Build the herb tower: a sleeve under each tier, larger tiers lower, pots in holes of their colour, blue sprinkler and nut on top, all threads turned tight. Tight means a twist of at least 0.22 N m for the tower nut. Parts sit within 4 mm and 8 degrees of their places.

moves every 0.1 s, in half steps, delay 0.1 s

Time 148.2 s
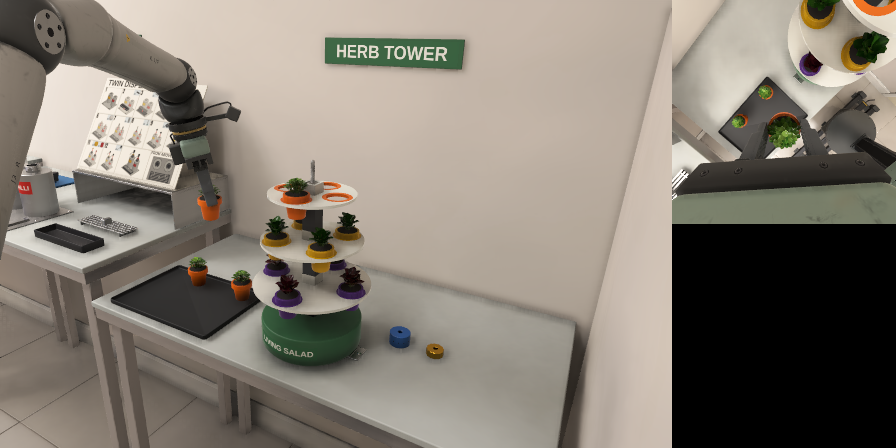C520 R446568472519598507532500405045e419497379

R589414466
R595420469498504500500
R600426473498506500500
R598442477500506498500
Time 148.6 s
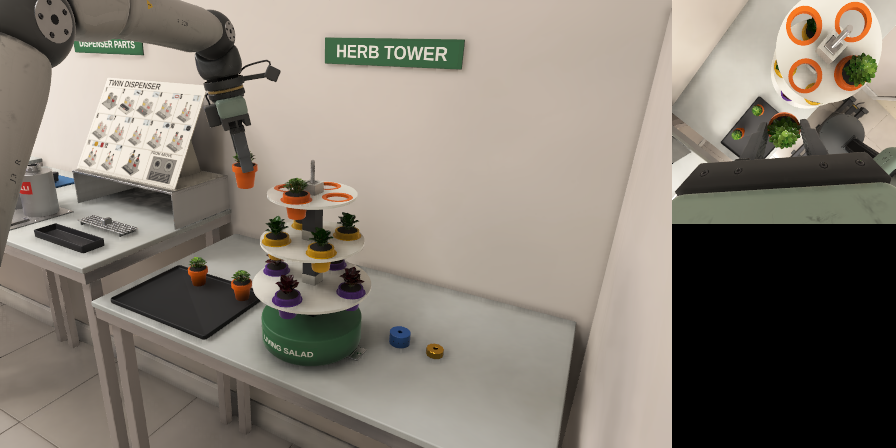C520 R463552466519598506530500404045e423495376

R592462480500504498500
R567496487
R538524496
R514522498
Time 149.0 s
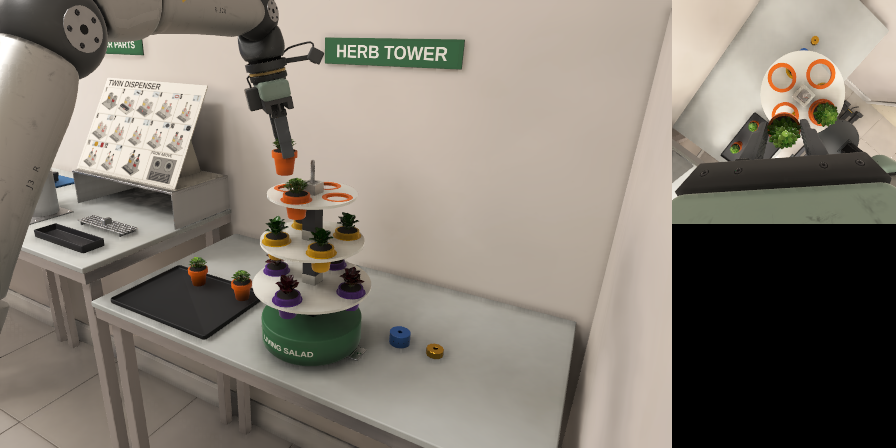C520 R481548462520598505527500404045e431498377

hold
hold
hold
hold
R498518502
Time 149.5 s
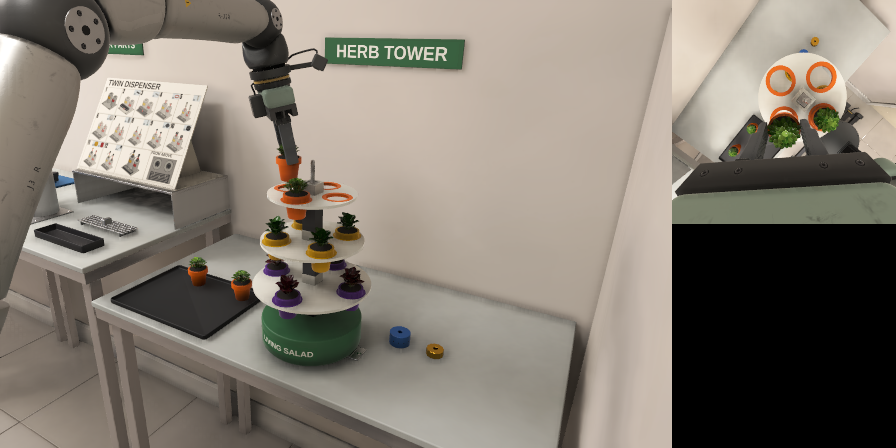C520 R482549462520598505527500404045e431498377

R498538502500500498500
R500544500
R500540500
R500534500
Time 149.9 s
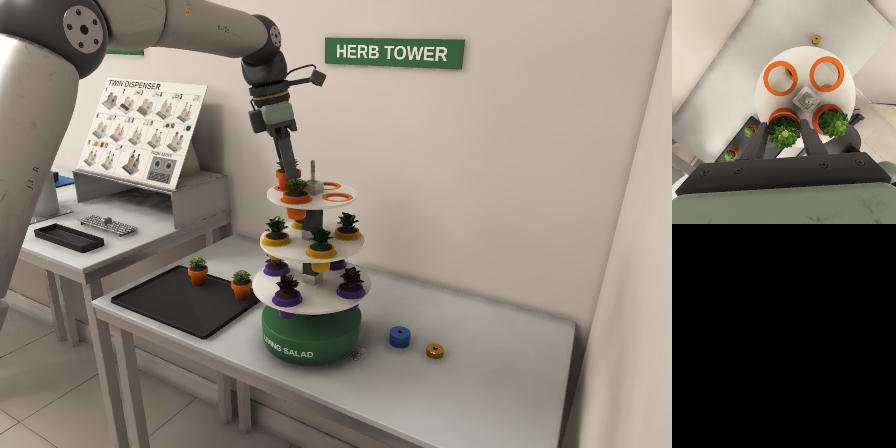C520 R481557462521598505527499404045e431497377

R500526500
hold
R500502500
R498500500
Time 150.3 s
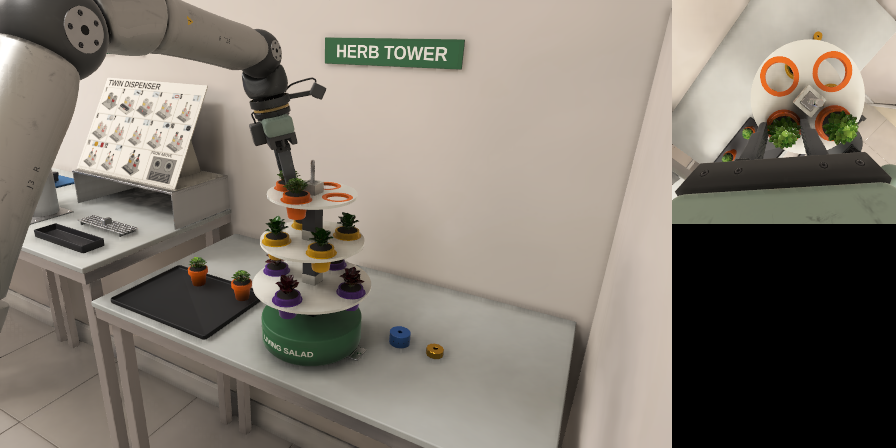C520 R481561462521598505527499404045e431498377

hold
R500500500500500500513
hold
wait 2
R500494500
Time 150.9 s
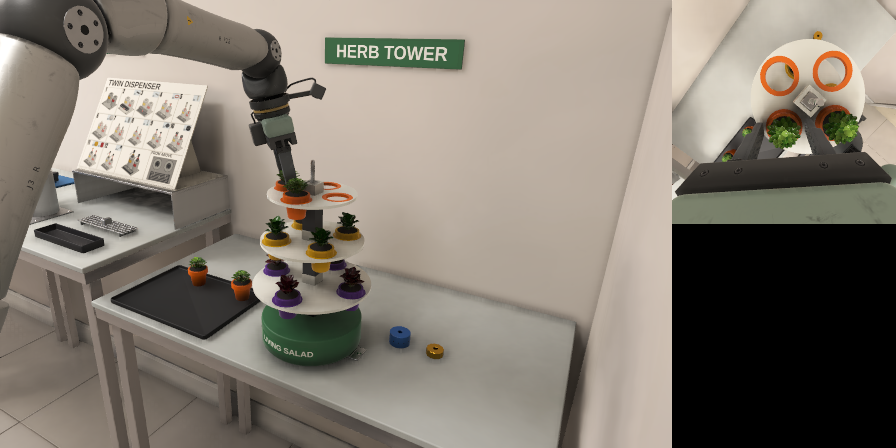C520 R481561462521598505527499404058e431498377

R496468498
R490442497
R478434498
R466448502500498500500
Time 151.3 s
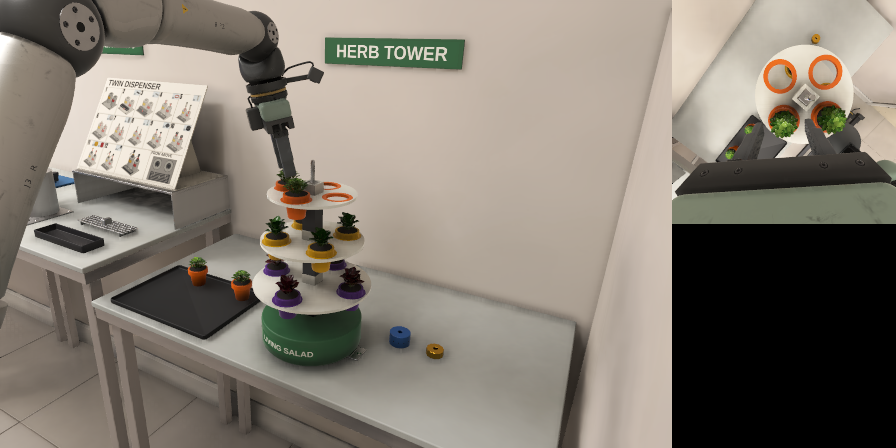C520 R479550462521598505527499404058e430497376

R439488511500494500500
R414528520500490500500e463490494
R403558531500488500500e462496502
R404574539500486500500
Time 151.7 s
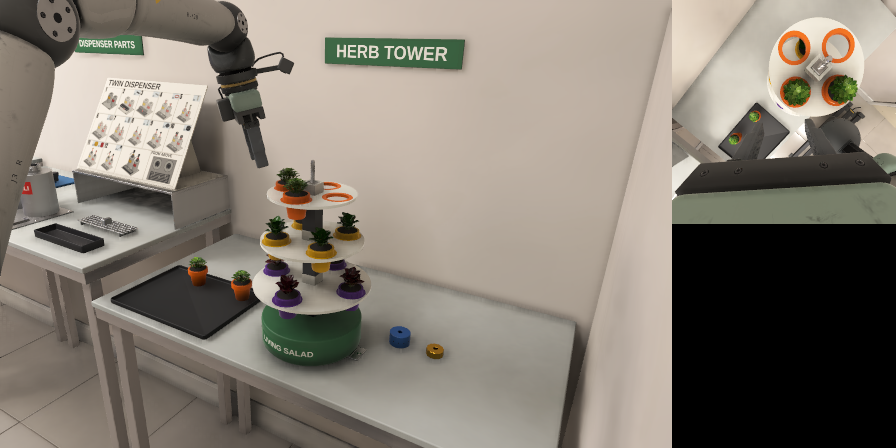C520 R462554466521598507534500406058e423495375

R409584546500484500500
R413586552500484502500
R420588559500486502500
R427588564500486500500
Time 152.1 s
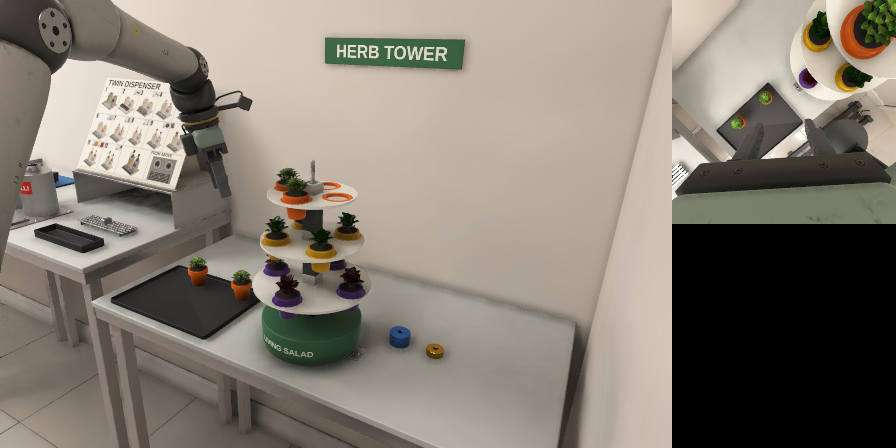C520 R443573477519598509544500410058e419499383

R431588568500484500500
R435588572500484502500
R442592577502486502500
R448592580502486500500
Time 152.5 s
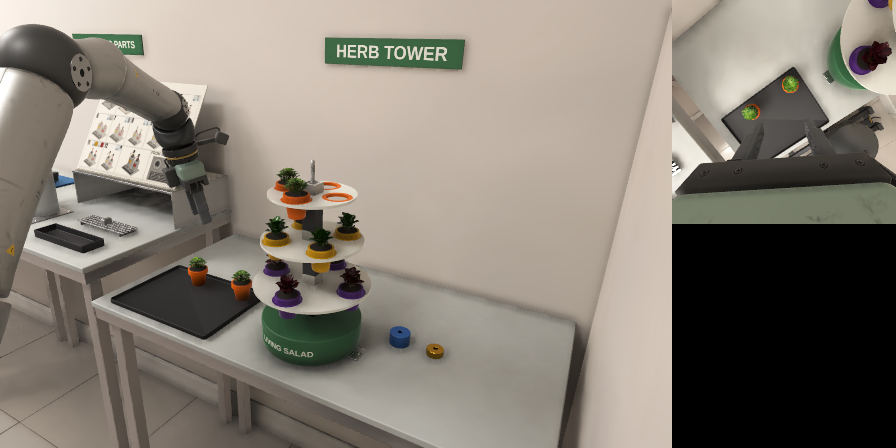C520 R428593493518598511554500416058e416512399

R456594579500486500500
R466596572500488502500
R480584553502492502500
R489562529502496500500
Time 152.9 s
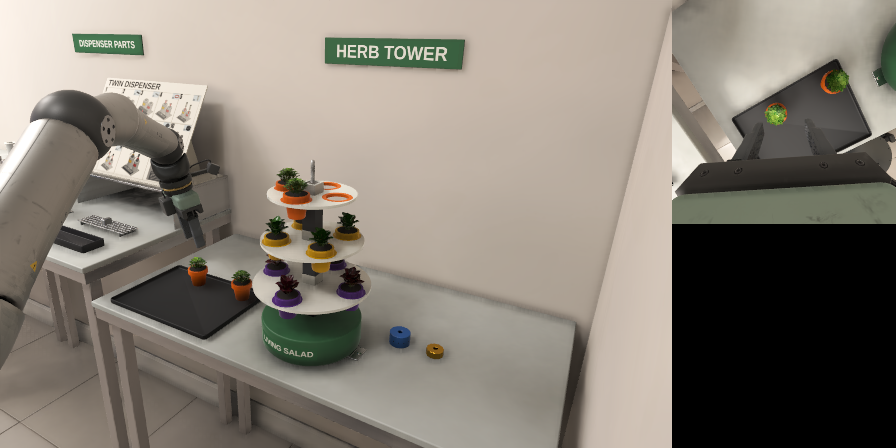C520 R421611506516598512561500421058e414527411

R495532513
R500510504
hold
hold
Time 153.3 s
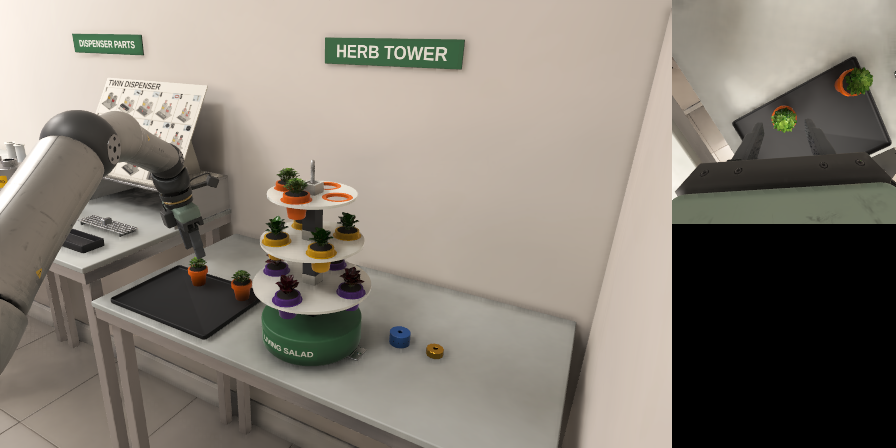C520 R420617509516598513562500421058e413534415

hold
R502526502e493512507
R504552504
R503560506
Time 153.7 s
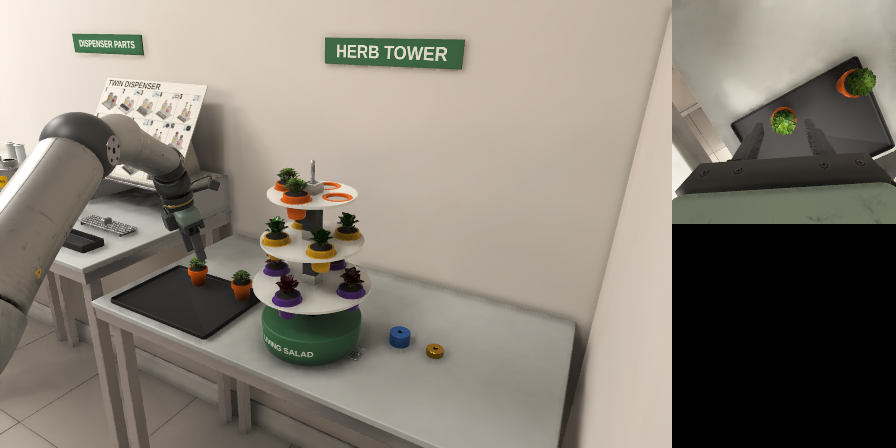C520 R420623509516598513561500421058e412537416

R504550504
R502530502
hold
hold
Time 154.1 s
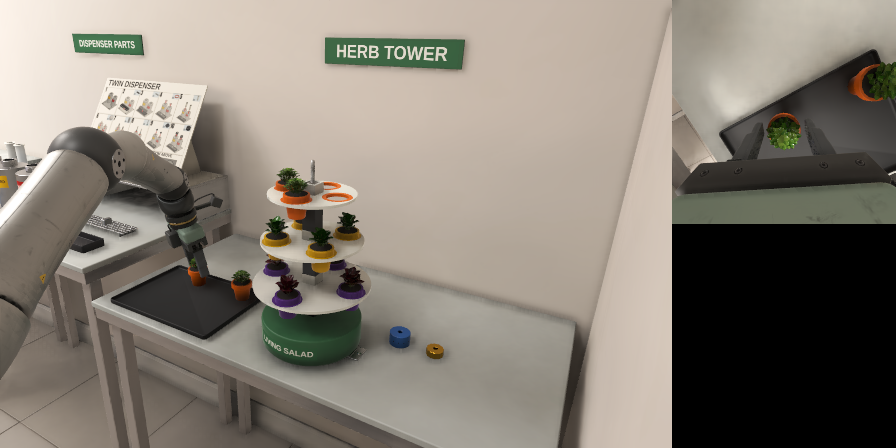C520 R421630510516598513561500421058e412541418

R500498500500500500483
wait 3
R500500500500500500494
hold
hold
R500472500
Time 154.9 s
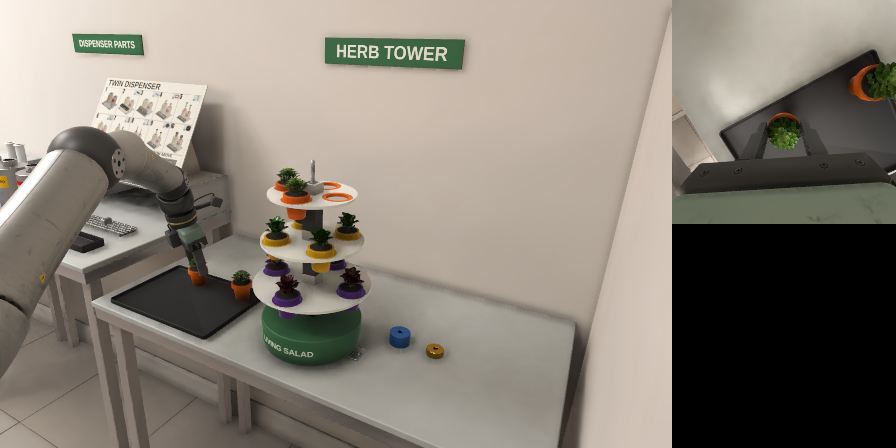C520 R421630510516598513561500421046e413540418

R504442502
R522414500500502500500
R542402497500506500500
R558392494500510500500
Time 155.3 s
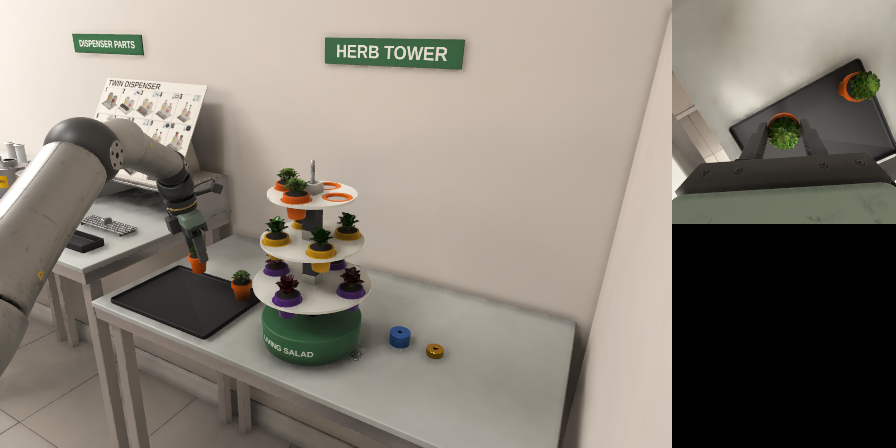C520 R423618510516598513561500421046e414536415

R565394489500514500500
R573400484500514500500
R574402478500514500500
R576406474500512500500
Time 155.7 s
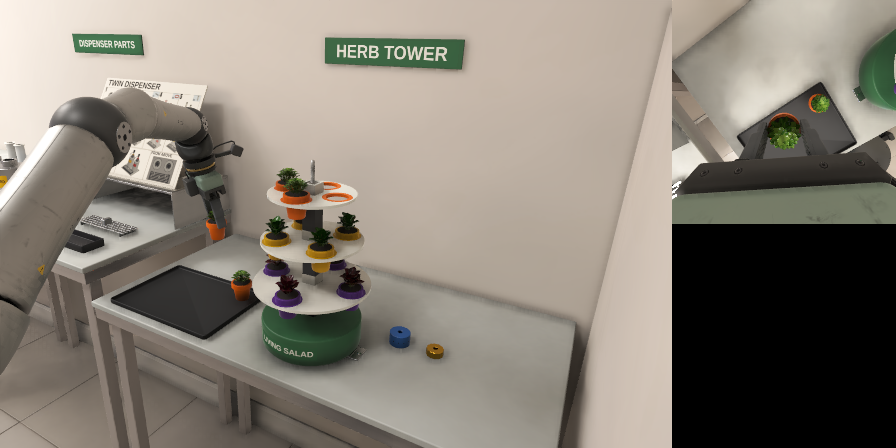C520 R439593507518598512552501415046e421527410

R577410469498512500500
R578412463498514500500
R580416459500514500500
R581416453500512500500
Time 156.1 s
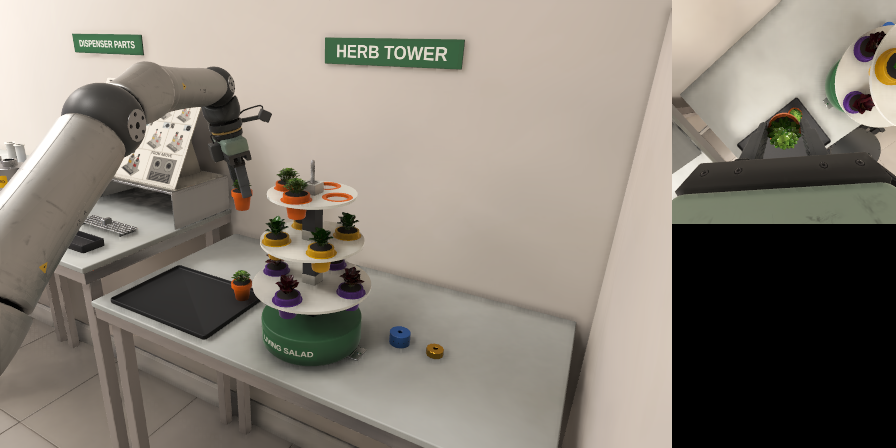C520 R456573500518598509544500410046e429523405

R583422451500512500500
R583428447500514500500
R584432440500514500500
R585438434500512500500
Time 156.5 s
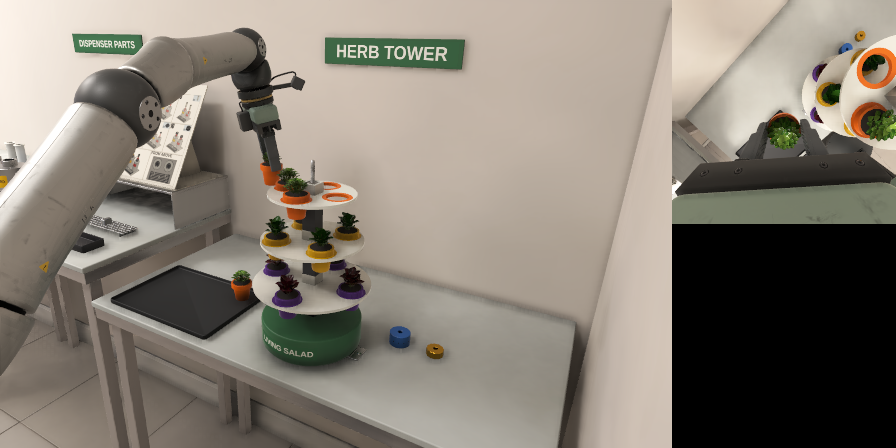C520 R474556489519598508534501406046e437518400

R585446428498510498500
R584462426498508498500
R577480429500506500500
R554504446
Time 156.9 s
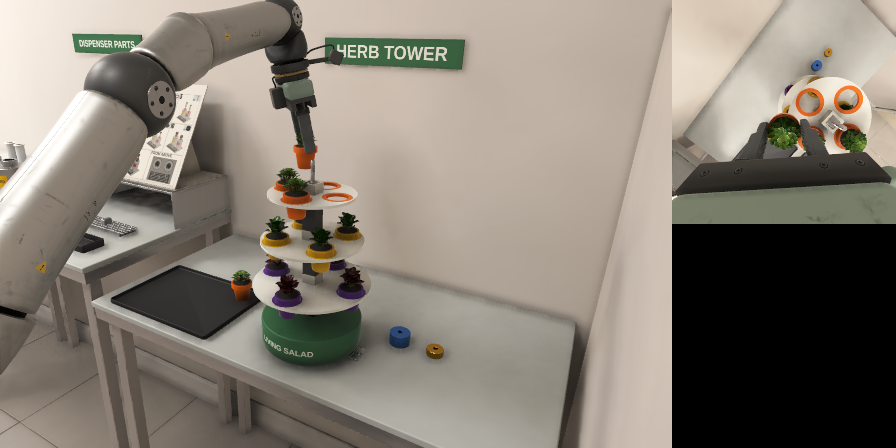C520 R491546475520598506528500404046e442514393

R531524466
R513522487
hold
hold
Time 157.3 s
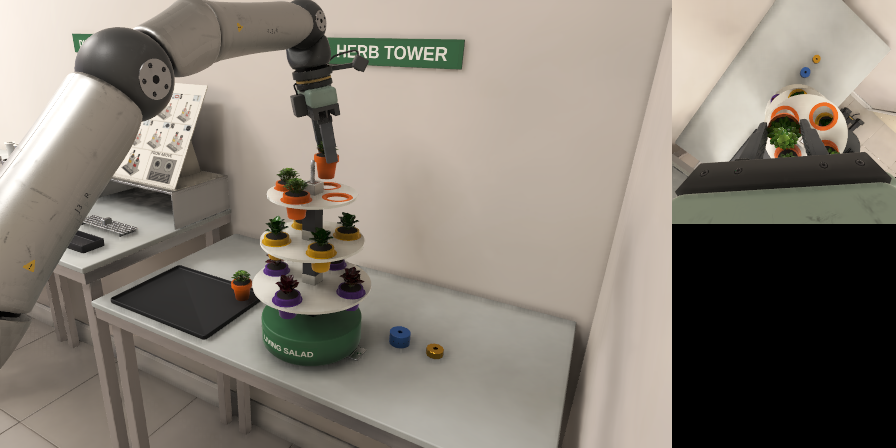C520 R499549467520598506527500404046e444508386

hold
hold
R500518502
R500536502498500498500
R500544502e488494501
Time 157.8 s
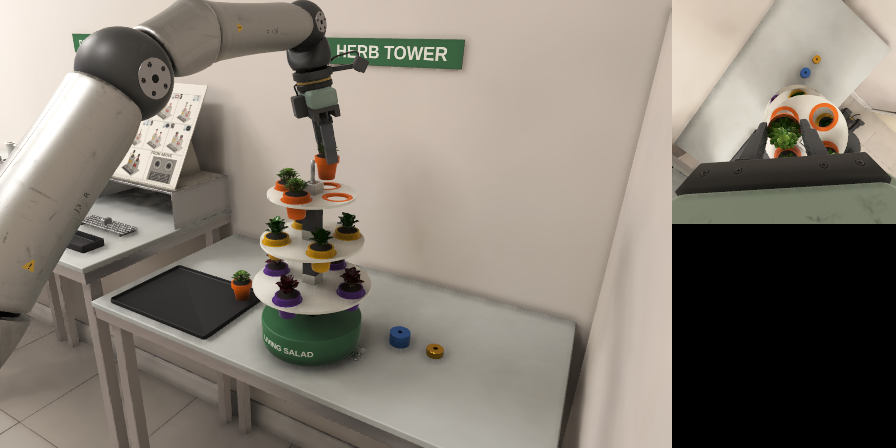C520 R499550467520598506527500404046e444508386

R500540500e490494499
R498532500
R500524500
R500514500
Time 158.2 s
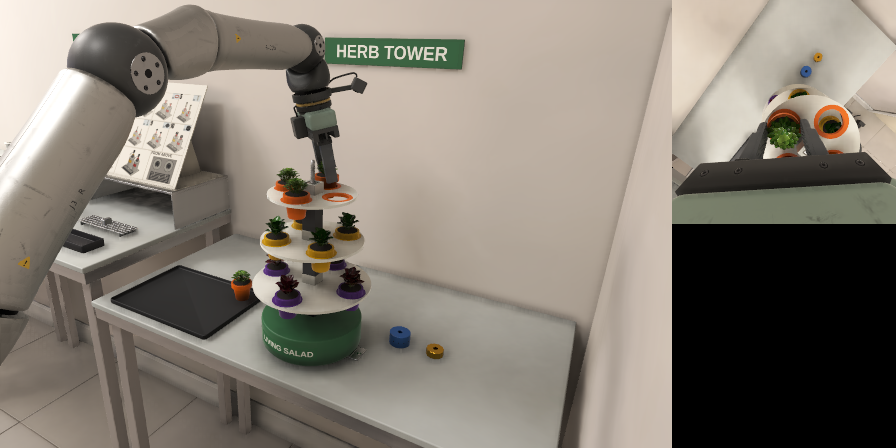C520 R499560467521598505527499404046e442507386

hold
hold
hold
R500500500500500500513
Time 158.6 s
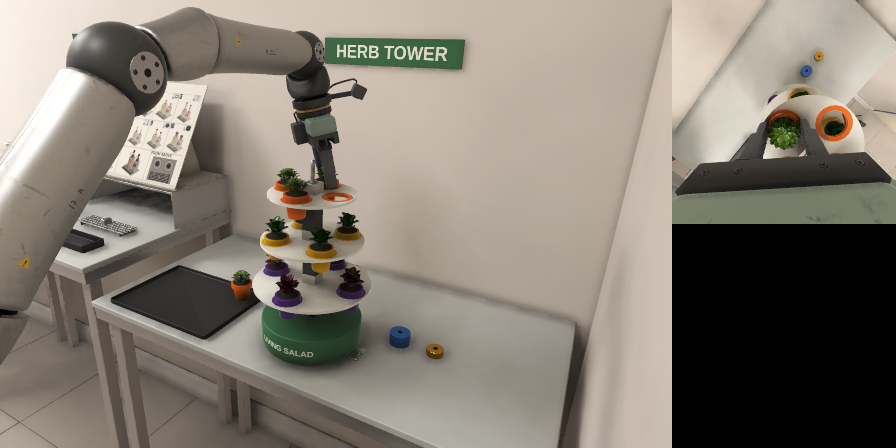C520 R499561467521598505527499404046e442507386

hold
hold
hold
R500494500
R496468500
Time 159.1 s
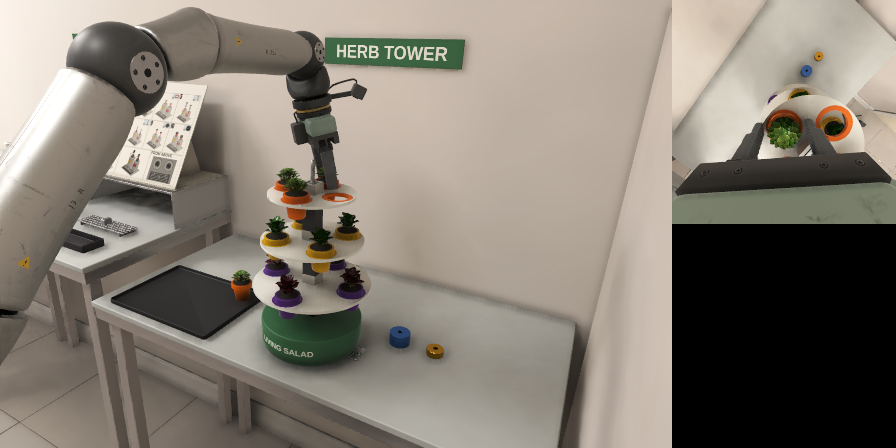C520 R499561467521598505527499404059e442507386

R490440501
R482418504
R477414515
R464448536
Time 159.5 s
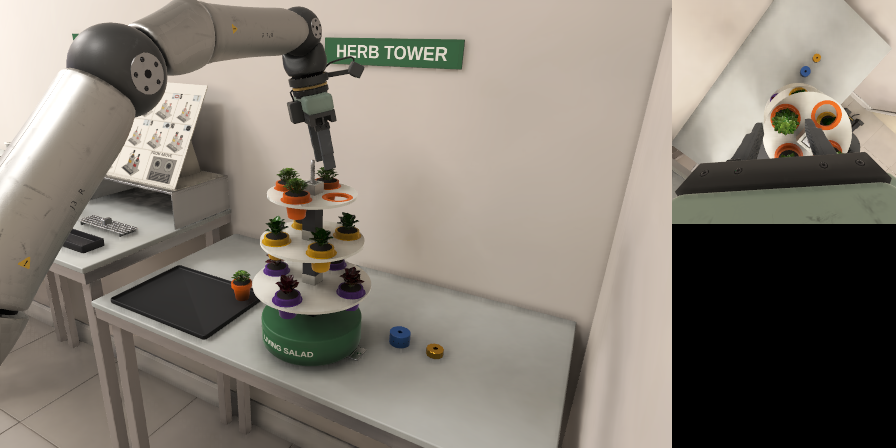C520 R497549468521598505527499404059e442508387

R450494558
R440538573
R436568575
R435586570
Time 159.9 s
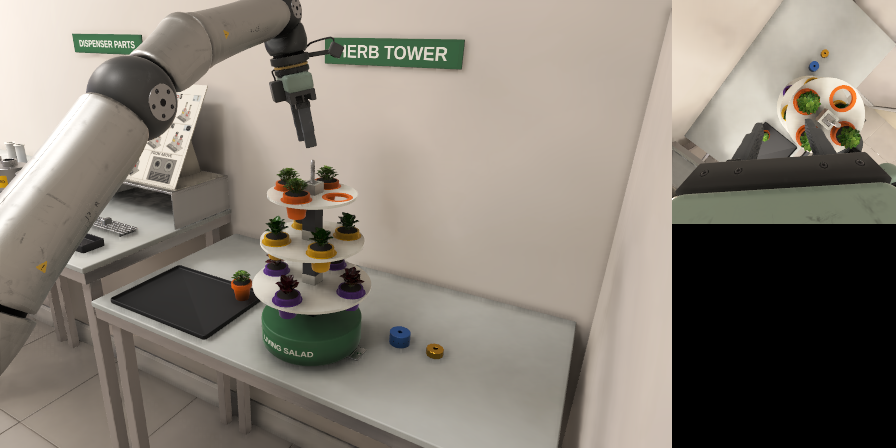C520 R487545479521598505527499404059e441517397

R438594561
R439600553
R439604547
R440606537502500502500
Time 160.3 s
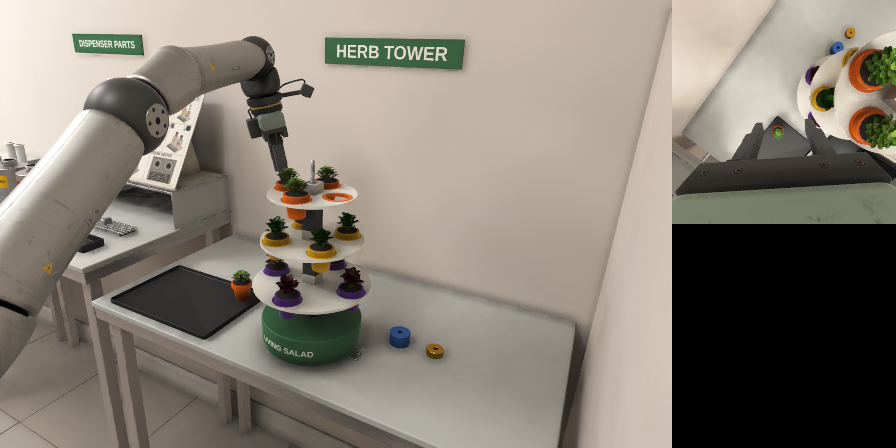C520 R473566492521598505527499404059e434523404

R441608527
R439608513
R440612501
R448612484
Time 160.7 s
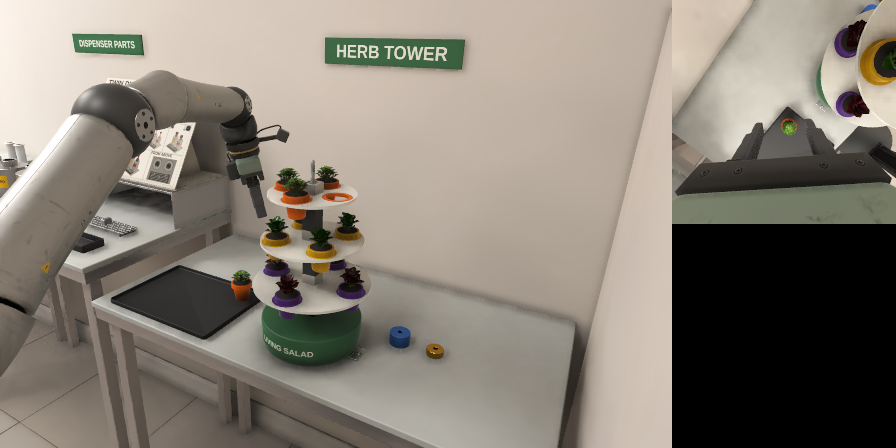C520 R460590498520598505527500404059e428525407

R457606473e472490499
R471588475
R488566483
R499536490
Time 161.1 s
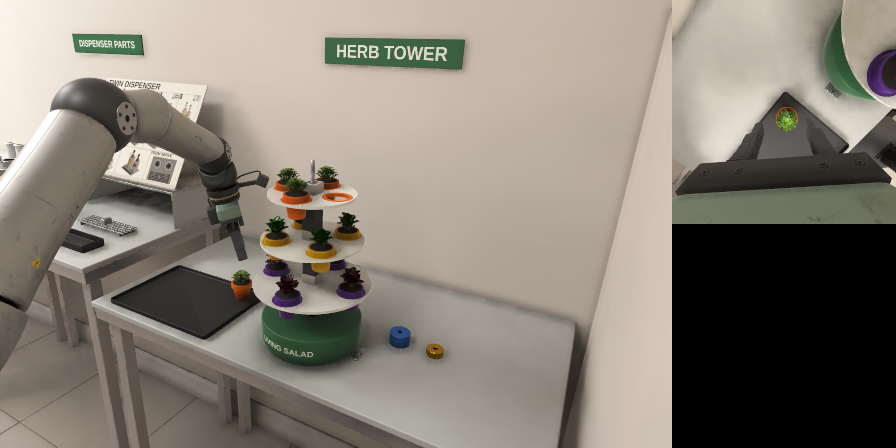C520 R450614493520598506527500404059e423524407

hold
hold
hold
hold
R502526502
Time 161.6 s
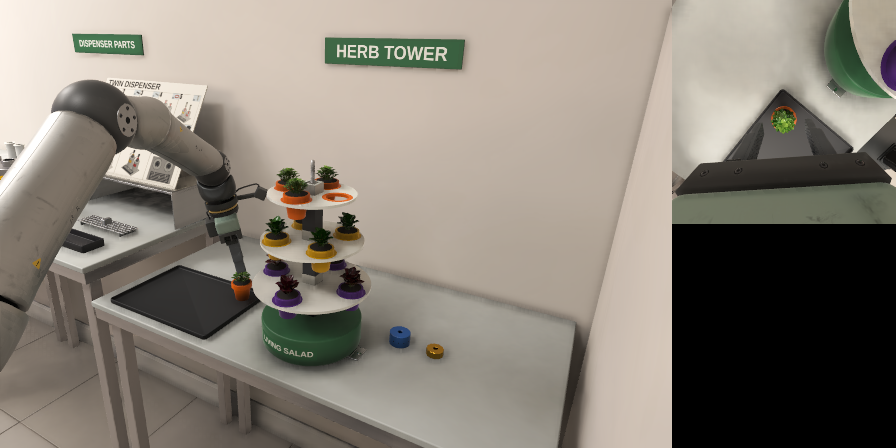C520 R450617493520598506527500404059e423524407

R502552504
R502560504
R502548502
R502528502
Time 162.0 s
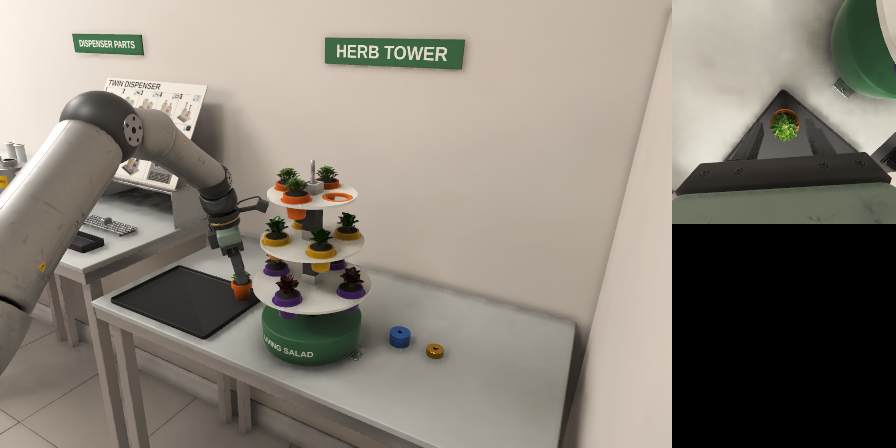C520 R450626493520598506527500404059e424528410

R502510500
hold
R500500500500502500483
hold
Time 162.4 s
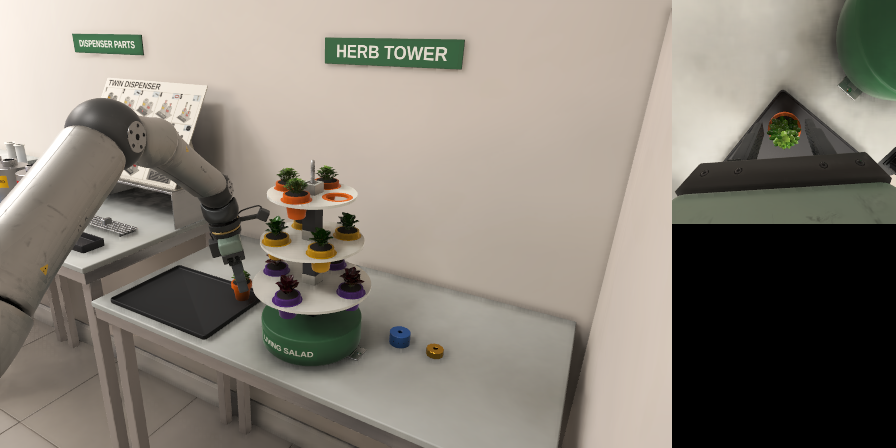C520 R451629493520598506527500404059e424530411

hold
hold
hold
R500498500500498500495
hold
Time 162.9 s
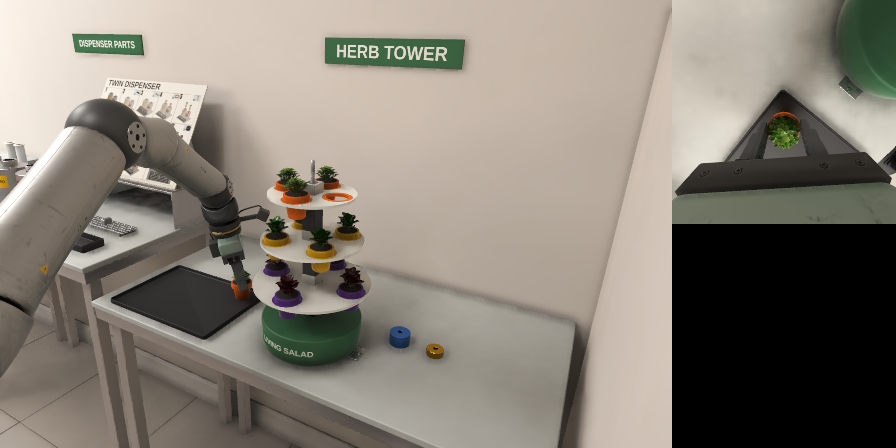C520 R450629493520598506527500404045e424530411

R500500500500500500500
hold
R500496500
R500472500
R500442496
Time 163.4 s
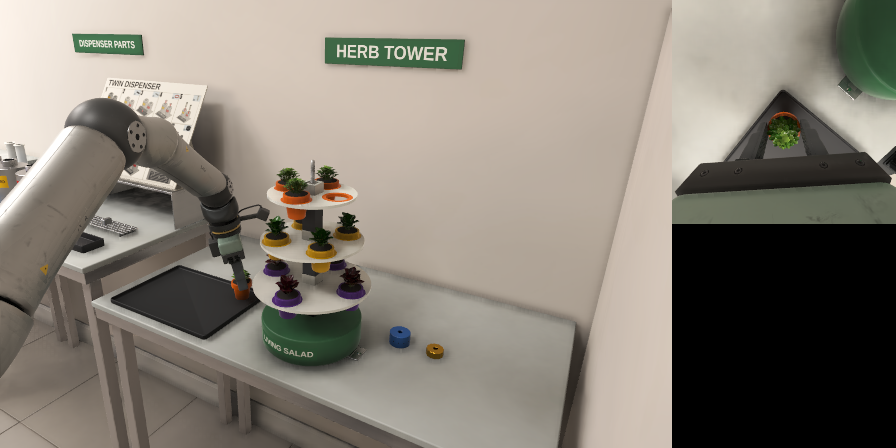C520 R450627493520598505527500404045e424529411

R500412484
R501394470
R501386458
R502386447
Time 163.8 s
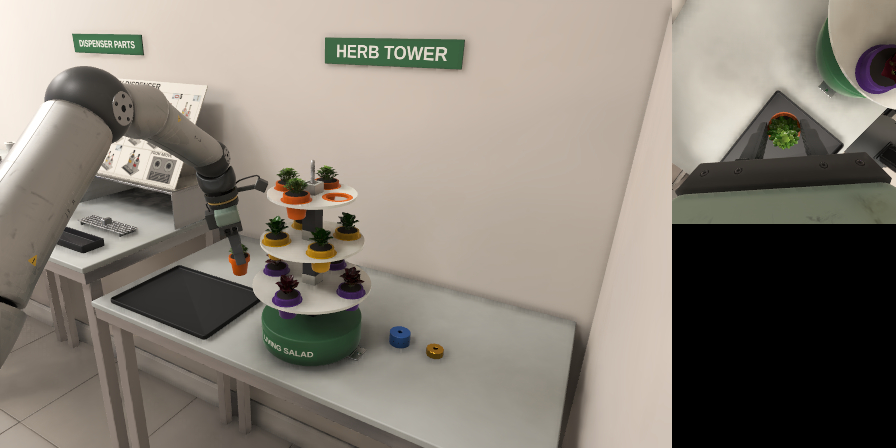C520 R451605487520598506527500404045e423515401

R506390441
R509392439
R515394438e490444431
R517394436498502500500
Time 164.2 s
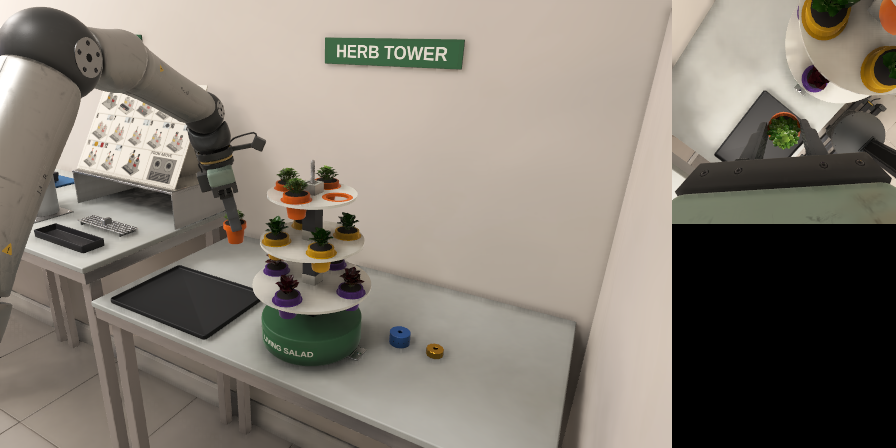C520 R452584476520598506527501404045e423504389

R521396435498504500500
R529396436500506500500
R537400436500506500500
R543402437498506500500
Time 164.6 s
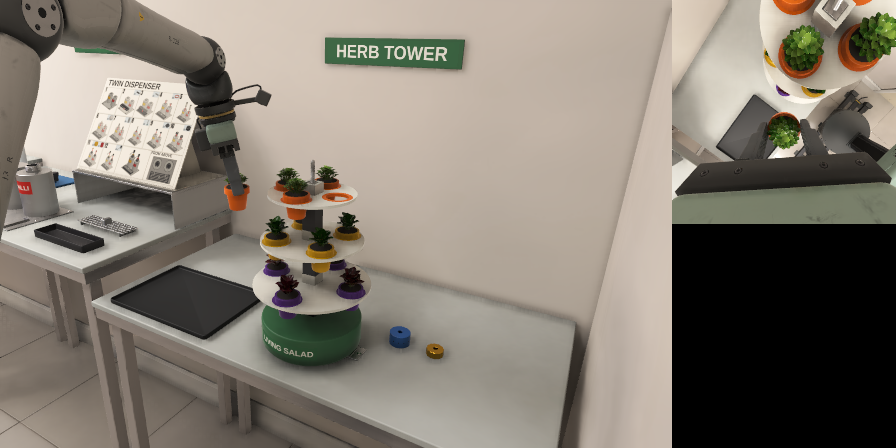C520 R458561462520598505524501403045e422494374

R554404442498508500500
R563408447500508500500
R578420455500508500500
R595434465500508500500
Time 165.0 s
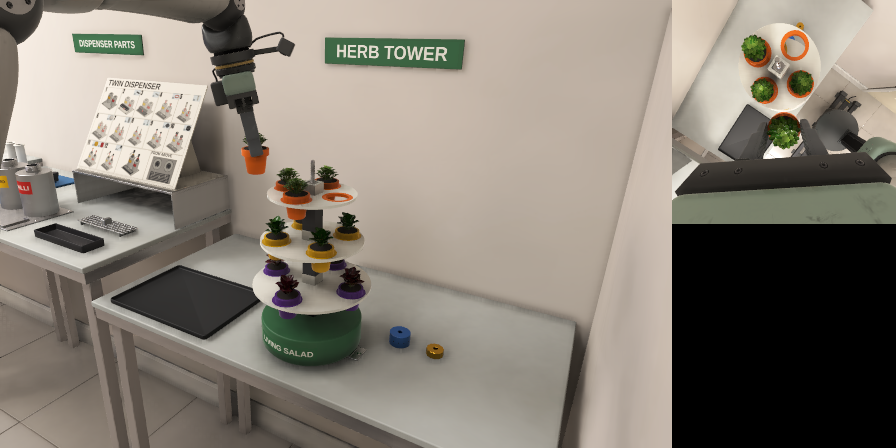C520 R473538448520598504518500402045e424490364

R611464482498506500500
R614492497500504500500
R606534514500504500500
R589564520500502498500
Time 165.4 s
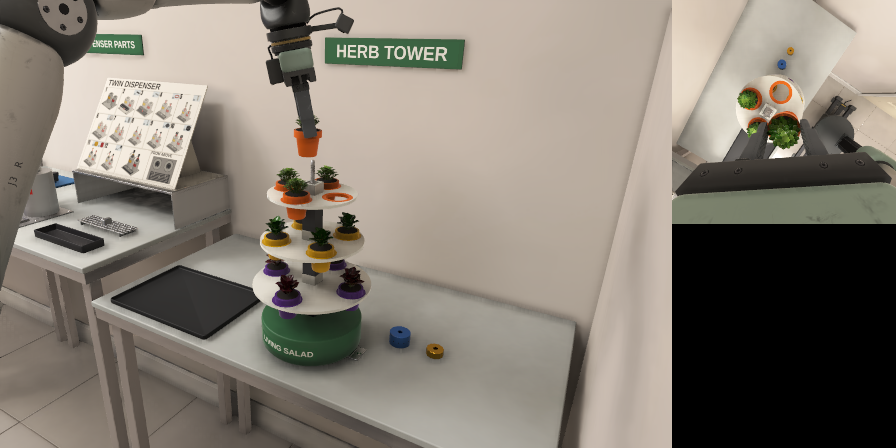C520 R497536447520598503514500401045e435496372

R554572516
R523558508
R504532504
R500512502
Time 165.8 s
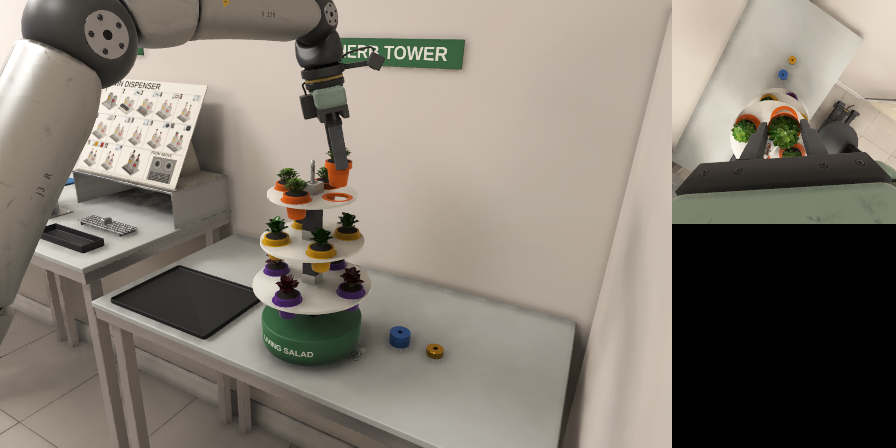C520 R504548449520598502514500401045e439499375

hold
hold
hold
R498518500
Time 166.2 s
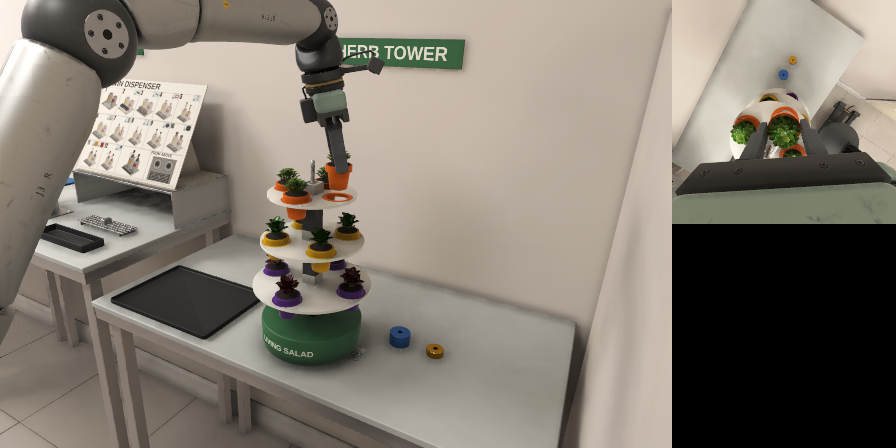C520 R504549449521598503514500401045e439499375

R496536500
R498544500
R500540498
R500532500
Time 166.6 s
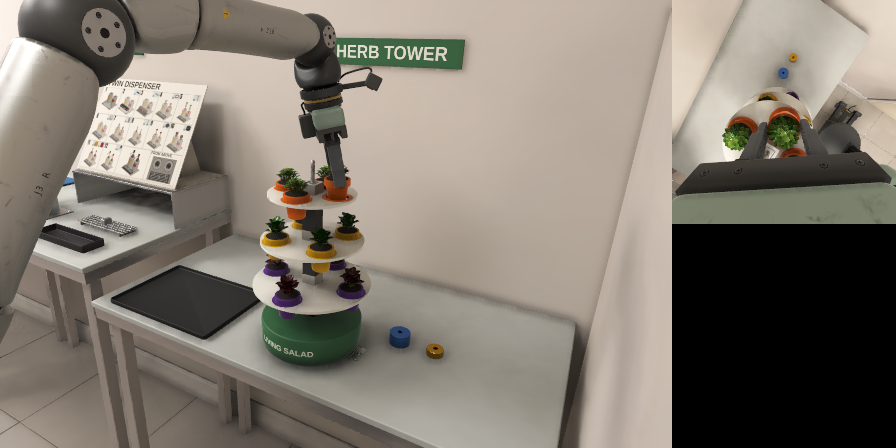C520 R504556449521598503514500401045e439498375

R500524500
R500512500
hold
R500500500
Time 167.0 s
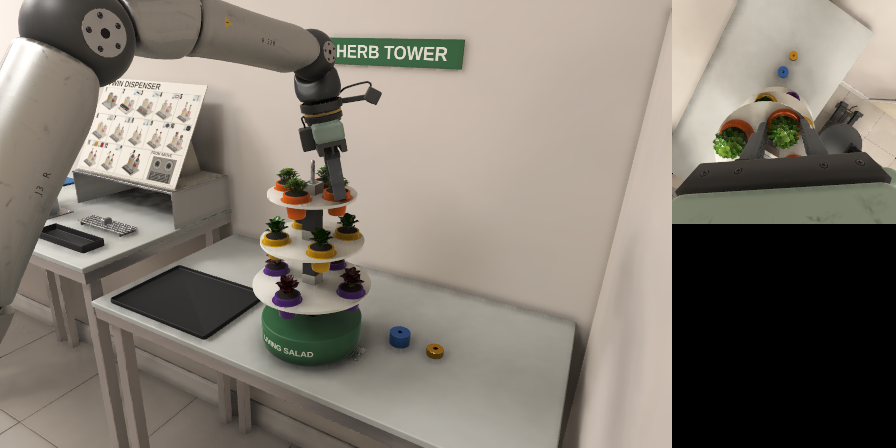C520 R504560449521598503514500401045e439498375

hold
R500500500500500500513
hold
hold
hold
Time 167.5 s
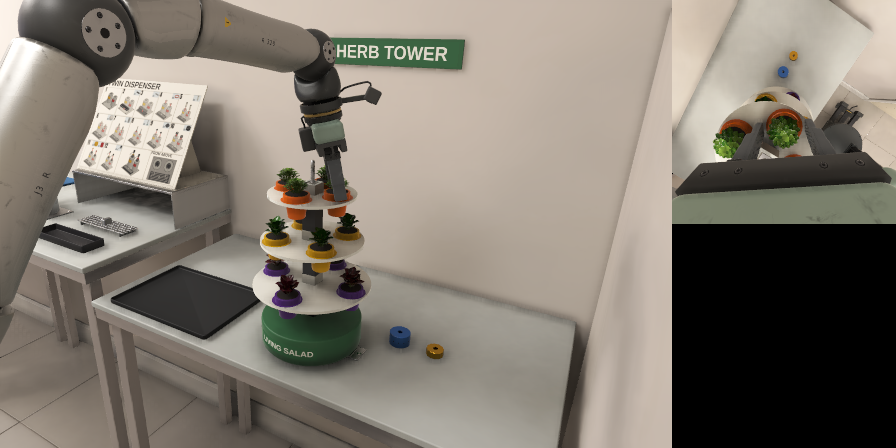C520 R504560449521598503514500401058e439498375

R500496500
R496472498
R492444499e488496499
R496426498
R506430499
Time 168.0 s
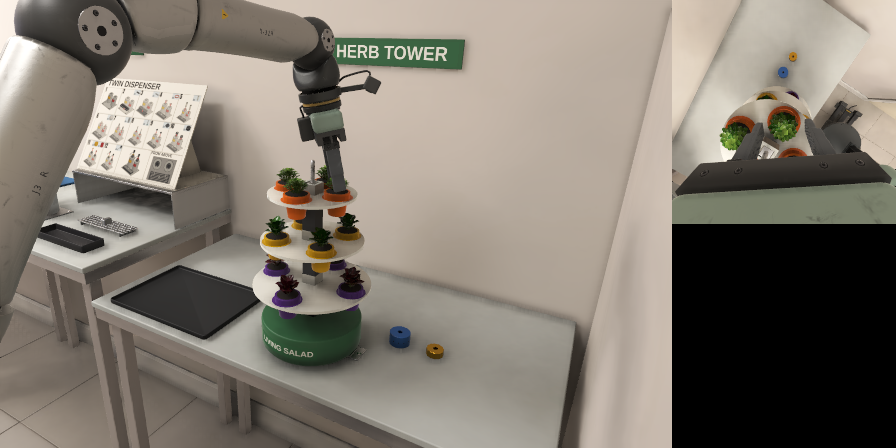C520 R503552449521598503514500401058e437498375

R536466496
R560512497
R578556499
R580582499500502500500
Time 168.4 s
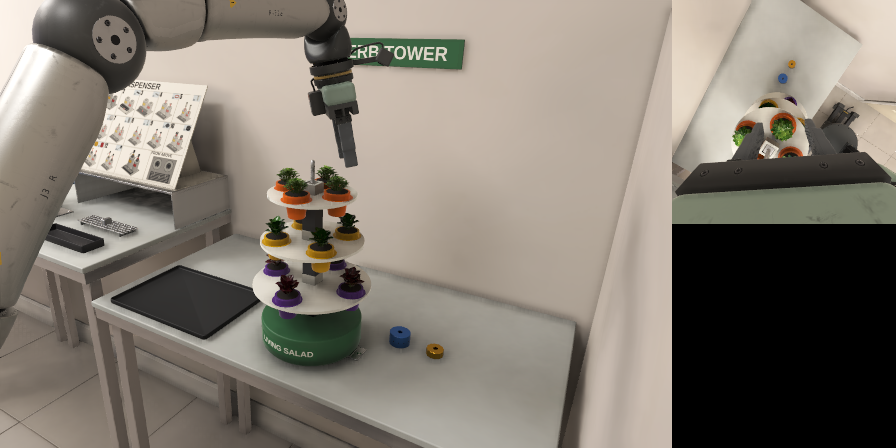C520 R510547449521598503514500401058e442501377

R575598502503510506500
R565606503506522515500
R555612504507534525500
R547614505507544531500
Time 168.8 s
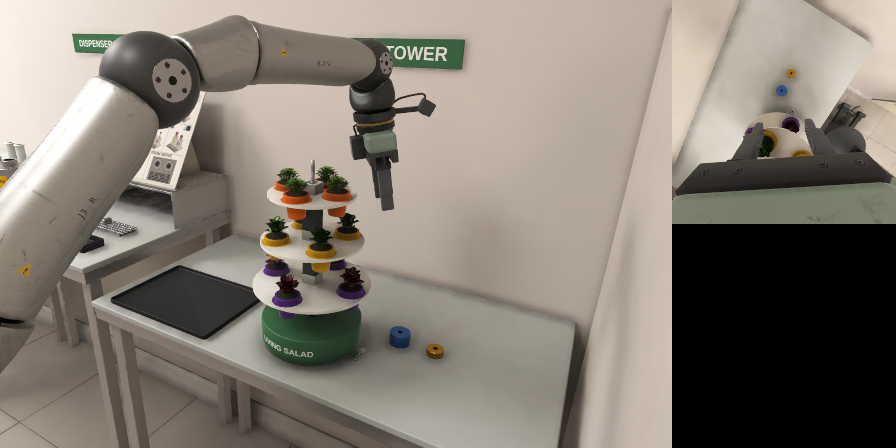C520 R528570449512599503502503400058e459516384

R537616506510546533500
R531618507510546533500
R523620510509544531500
R517622510509542531500
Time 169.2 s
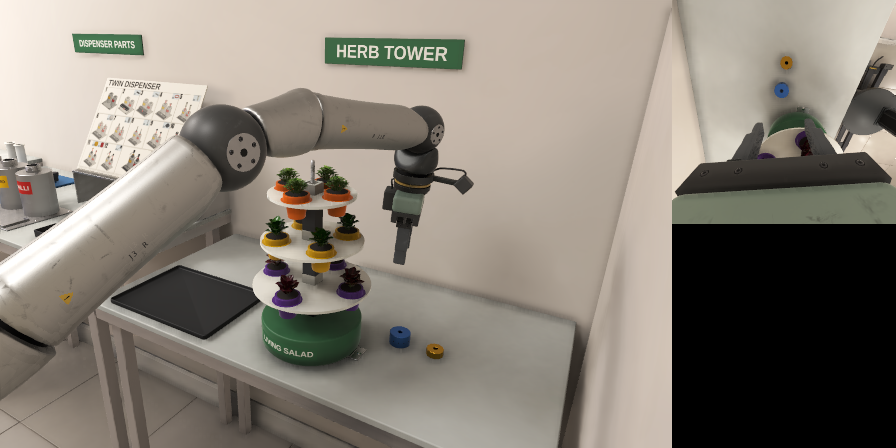C520 R535593450492599508471505405058e471531387

R511620509509540529500
R507616507507534523500
R501592508504520514500
R498566504503508506500
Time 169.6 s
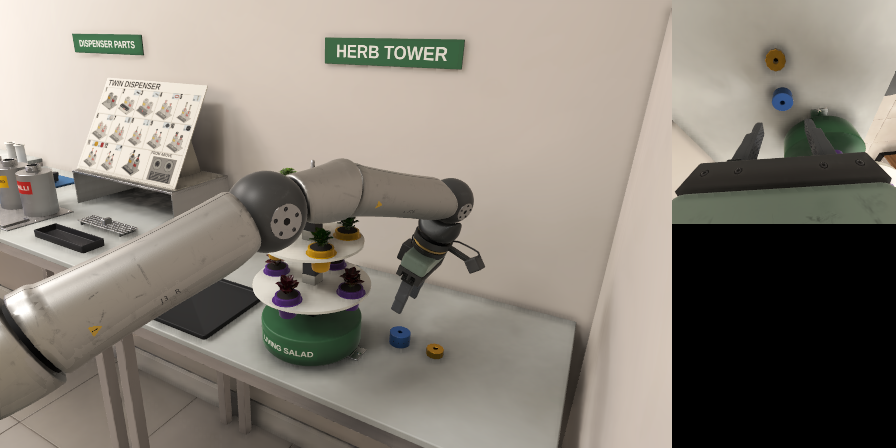C520 R537622453474595519442500419058e483552387

R498534502502504502500
hold
hold
hold
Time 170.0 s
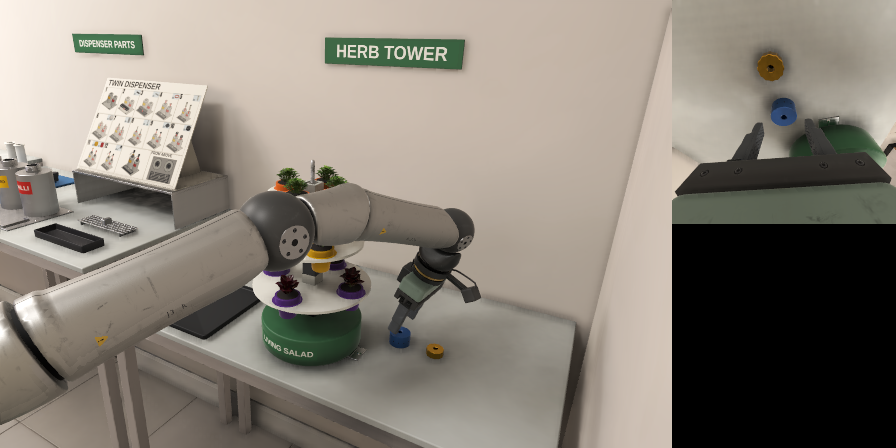C520 R537628453472594521440500420058e483553387

hold
R498518502
R496536502
R494542503
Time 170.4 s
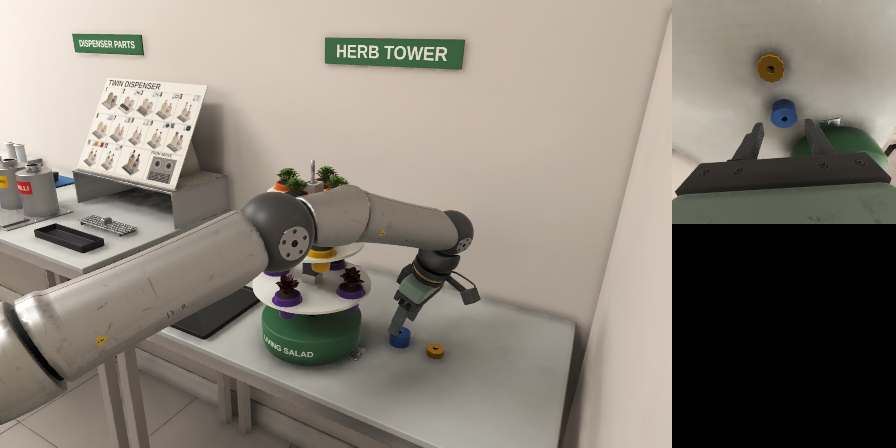C520 R537632453473594521440500420058e484555387

R496534502500498500500
R498520502
hold
R500498500
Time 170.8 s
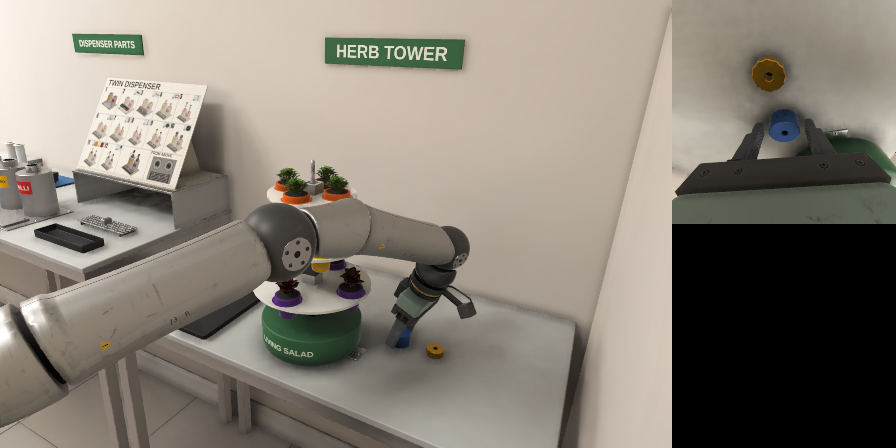C520 R536637454472594520440500420058e484558388

R500500500500500500475
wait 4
R500500500500500500490
hold
hold
R500468500
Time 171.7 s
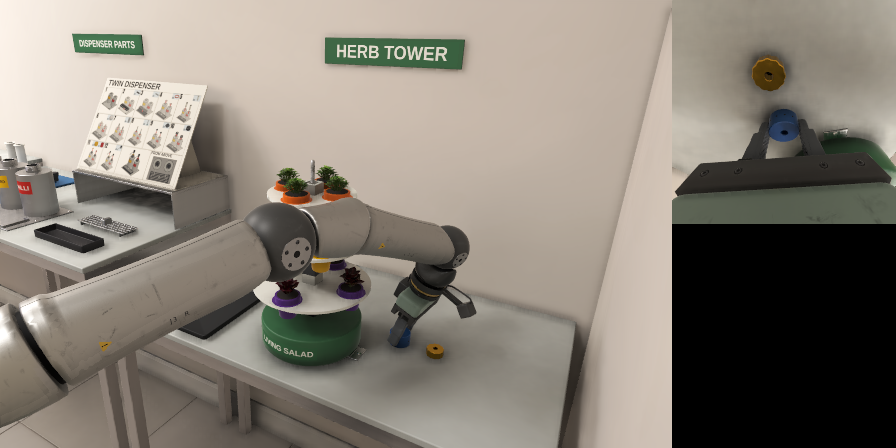C520 R536637454472594520440500420041e484558388

R502432496
R503398488e487444493
R504380483e484440486
R500370482500502500500e486438483
